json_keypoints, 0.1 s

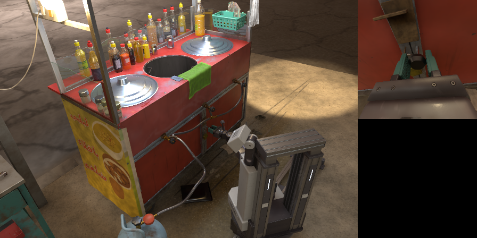R 691 152 286, 80 59 0, 59 -80 0, 37. Base. Camera -1040 705 1680, 81 -13 -58, -21 -97 -7
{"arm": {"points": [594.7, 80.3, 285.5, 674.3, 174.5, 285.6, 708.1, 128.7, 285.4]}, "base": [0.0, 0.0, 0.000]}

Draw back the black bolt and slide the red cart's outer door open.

{"arm": {"points": [567.7, 113.9, 285.5, 649.5, 204.8, 285.6, 677.7, 167.2, 285.4]}}
